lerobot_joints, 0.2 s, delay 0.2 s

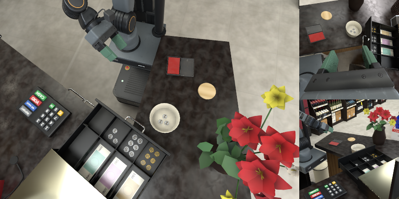R joints 7 -28 126 52 73 68, 336 108 280, 30 72 -63, 94 -10 34, 67. Torso joints 501. Camera 635 339 781, -28 -12 -95, -28 96 -4
{"j1.pos": 6.9, "j2.pos": -28.4, "j3.pos": 126.3, "j4.pos": 51.6, "j5.pos": 72.8, "j6.pos": 68.2, "grip.pos": 71, "t1.pos": 501.0}

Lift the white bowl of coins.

{"j1.pos": -13.1, "j2.pos": -20.8, "j3.pos": 127.6, "j4.pos": 48.5, "j5.pos": 52.5, "j6.pos": 79.8, "grip.pos": 60, "t1.pos": 500.9}
